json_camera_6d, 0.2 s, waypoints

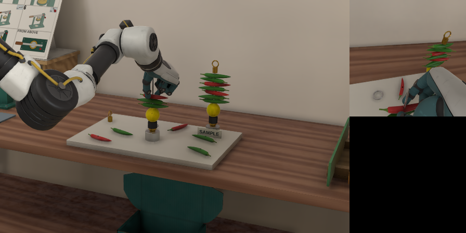R -56 -61 1561, -28 72 64, 83 -15 53, 6, tips 15 31 124, 16 59 125, 7 45 62, -11 43 56, -22 42 51. Base. Camera 1380, 2 -95 -30
{"arm": {"position": [-0.056, -0.061, 1.561], "rotation": [-0.477, -0.680, 0.557, 0.834, -0.150, 0.531], "gripper": 0.006, "thumb": [0.015, 0.031, 0.124], "index": [0.016, 0.059, 0.125], "middle": [0.007, 0.045, 0.062], "ring": [-0.011, 0.043, 0.056], "little": [-0.022, 0.042, 0.051]}, "base": [0.000, 0.000, 0.000]}

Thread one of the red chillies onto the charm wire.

{"arm": {"position": [-0.055, -0.063, 1.559], "rotation": [-0.477, -0.680, 0.556, 0.834, -0.151, 0.530], "gripper": 0.017, "thumb": [0.015, 0.024, 0.124], "index": [0.016, 0.069, 0.125], "middle": [0.007, 0.044, 0.069], "ring": [-0.011, 0.041, 0.062], "little": [-0.021, 0.039, 0.055]}, "base": [0.000, 0.000, 0.000]}
